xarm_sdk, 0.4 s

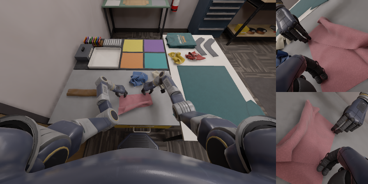R 519 -84 776, 0 0 -100, -10 99 0, 28, tips 15 26 124, 23 68 125, 6 68 126, -10 40 66, -22 39 60. L 492 145 775, 0 0 -100, -11 99 0, 28, tips 15 -25 124, 24 -68 125, 7 -68 125, -10 -40 66, -21 -39 59. Base. Head 0 60. Camera 101 0 1529, 50 0 -87, 0 -100 0
right.set_servo_cartesian([519.4, -83.8, 775.7, 180.0, 0.0, -174.1])
right.set_gripper_position(245)
right.move_thumb(15.2, 25.7, 124.0)
right.move_index(23.4, 68.4, 125.1)
right.move_middle(6.3, 68.3, 125.6)
right.move_ring(-9.8, 40.3, 65.9)
right.move_little(-21.6, 39.0, 60.1)
left.set_servo_cartesian([491.6, 144.5, 775.4, 179.8, -0.1, -173.9])
left.set_gripper_position(245)
left.move_thumb(15.0, -25.4, 124.1)
left.move_index(24.1, -68.2, 125.5)
left.move_middle(6.5, -67.9, 125.3)
left.move_ring(-9.8, -40.5, 66.1)
left.move_little(-21.4, -38.6, 59.2)
base.move(0.0, 0.0, 0.0)
head.move(0.1, 60.0)

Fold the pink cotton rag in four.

right.set_servo_cartesian([519.2, -83.9, 772.7, 180.2, 0.0, -174.1])
right.set_gripper_position(248)
right.move_thumb(15.3, 25.4, 124.1)
right.move_middle(6.3, 68.5, 125.8)
right.move_ring(-9.8, 40.3, 65.7)
right.move_little(-21.4, 39.0, 60.2)
left.set_servo_cartesian([491.5, 144.6, 772.8, 179.7, -0.1, -173.9])
left.set_gripper_position(244)
left.move_thumb(15.0, -25.1, 124.2)
left.move_index(23.1, -68.0, 125.4)
left.move_middle(6.6, -68.0, 125.4)
left.move_ring(-9.8, -40.6, 65.9)
left.move_little(-21.0, -38.8, 59.4)
base.move(0.0, 0.1, 0.0)
head.move(0.2, 60.0)
